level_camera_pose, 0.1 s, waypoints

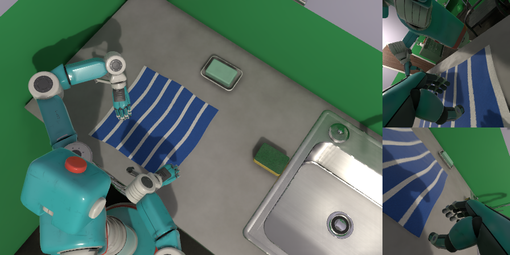R -64 1117 252, 4 100 4, 73 -5 68, 36, tips 10 8 82, 14 54 83, 3 54 83, -8 54 80, -19 56 72. L -209 1124 459, 6 99 -12, -10 13 99, 36, tips 10 -8 82, 14 -54 83, 2 -54 82, -8 -55 80, -17 -54 73. Camera 2091, 1 94 34, 100 -1 0
R484779313504600504573495568036t500500500i500500500m500500500r500500500l500500500 L448781365506599488490513599036t500500500i500500500m500500500r500500500l500500500

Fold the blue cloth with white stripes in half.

R482782316504600505567494574036 L433784357500600495534505594036l500498498
